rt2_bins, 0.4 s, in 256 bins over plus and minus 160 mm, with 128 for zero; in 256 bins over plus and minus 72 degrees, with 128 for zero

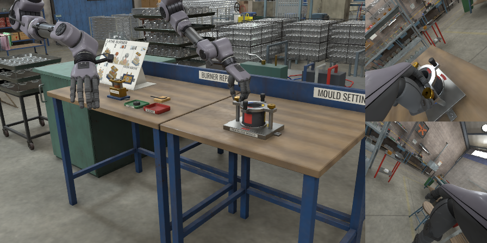R 282 -263 241, 26 -13 -96, 87 -40 30, 96, tips 15 -12 123, 26 105 124, 5 106 125, -16 106 122, -40 102 103. L 243 387 124, 0 1 -100, -100 -8 0, 21, tips 14 -29 124, 22 -65 125, 5 -63 125, -12 -43 56, -28 -41 51. Base. Camera 1282 -689 552, -75 57 -33, 61 79 -4

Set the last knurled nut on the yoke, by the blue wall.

0 128 128 128 128 128 128 0 128 128 128 128 128 128 128 128 128 128 128 128 128 128 128 128 128 128 128 129 61 241 128 131 129 128 127 128 128 127 128 128 128 128 128 128 128 128 128 128
